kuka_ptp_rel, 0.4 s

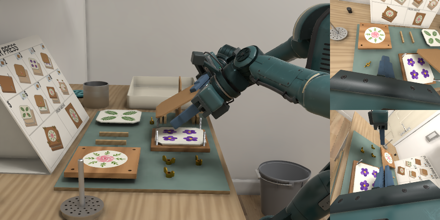R joints 43 45 -53 129 -133 40 -46, 444 -14 148, 52 79 -32, 53 0 85, 3. L joints 74 58 -78 128 -139 67 62, 498 170 117, 72 -19 -67, -25 -97 0, 0. Torso joints 311. Base. Camera 530 1040 392, 0 -96 -27, -100 0 2

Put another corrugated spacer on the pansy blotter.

R: PTP_REL {A1 -8.80, A2 -4.96, A3 -1.22, A4 -0.49, A5 -16.95, A6 -4.25, A7 -1.15}
R: GRIP(0.0)
L: GRIP(0.2)
